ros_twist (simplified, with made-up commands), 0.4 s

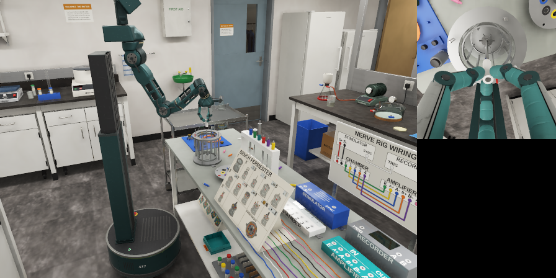R 478 -50 281, 1 0 -100, -58 -81 -1, 10, tips 0 -12 151, 12 7 152, -12 7 152. Base. Camera 252 -1790 875, 12 92 -38, 99 -14 -2

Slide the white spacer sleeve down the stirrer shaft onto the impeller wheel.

twist: {linear: {x: -0.003, y: -0.002, z: -0.018}, angular: {x: 0.00, y: 0.00, z: 0.00}}
gripper: {position: 0.000}
thumb: {thumb_x: 0.000, thumb_y: 0.000, thumb_z: 0.000}
index: {index_x: 0.000, index_y: 0.000, index_z: 0.000}
middle: {middle_x: 0.000, middle_y: 0.000, middle_z: 0.000}
cmd_vel: {linear: {x: 0.000, y: 0.000}, angular: {z: 0.000}}
